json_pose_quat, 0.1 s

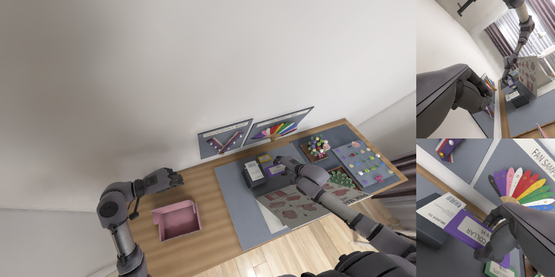R 325 -496 927, 0 0 -100, 100 0 0, 55, tips 15 12 125, 24 81 125, 5 82 125, -12 42 56, -28 40 52. L 373 51 1134, 0 -62 -79, -7 78 -62, 0, tips 15 -43 122, 21 -53 126, 5 -49 125, -12 -41 60, -27 -39 55. Base. Camera 223 -21 1722, 46 -16 -87, -32 -95 0
{"right": {"position": [0.325, -0.496, 0.927], "rotation": [0.001, -0.708, -0.706, 0.000], "gripper": 0.055, "thumb": [0.015, 0.012, 0.125], "index": [0.024, 0.081, 0.125], "middle": [0.005, 0.082, 0.125], "ring": [-0.012, 0.042, 0.056], "little": [-0.028, 0.040, 0.052]}, "left": {"position": [0.373, 0.051, 1.134], "rotation": [0.011, 0.034, -0.945, 0.326], "gripper": 0.000, "thumb": [0.015, -0.043, 0.122], "index": [0.021, -0.053, 0.126], "middle": [0.005, -0.049, 0.125], "ring": [-0.012, -0.041, 0.060], "little": [-0.027, -0.039, 0.055]}, "base": [0.000, 0.000, 0.000]}

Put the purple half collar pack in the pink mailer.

{"right": {"position": [0.324, -0.496, 0.927], "gripper": 0.040, "thumb": [0.015, 0.023, 0.124], "index": [0.024, 0.075, 0.125], "middle": [0.005, 0.076, 0.124], "little": [-0.027, 0.040, 0.052]}, "left": {"position": [0.373, 0.052, 1.133], "thumb": [0.014, -0.044, 0.123], "index": [0.021, -0.050, 0.125], "middle": [0.005, -0.048, 0.124], "ring": [-0.011, -0.041, 0.060], "little": [-0.027, -0.038, 0.054]}, "base": [-0.011, 0.046, 0.002]}
